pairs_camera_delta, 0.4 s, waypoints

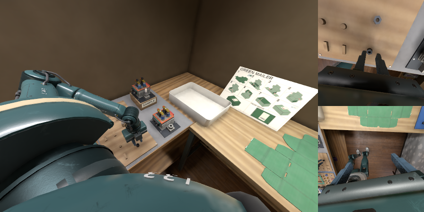R 452 71 53, 0 74 67, 79 41 -46, 110. L -118 195 584, 0 75 67, 82 -39 43, 28. Base. Head 38 42. Camera 581, 0 -74 -67

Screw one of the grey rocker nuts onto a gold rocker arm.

R: position x=+0 y=+0 z=+0 | L: position x=-4 y=+5 z=+0 rotation rx=+0.0 ry=-1.1 rz=-0.9 | base forward=+0 left=+0 turn_left=+0.0 | head pan=-0.1 tilt=+0.0
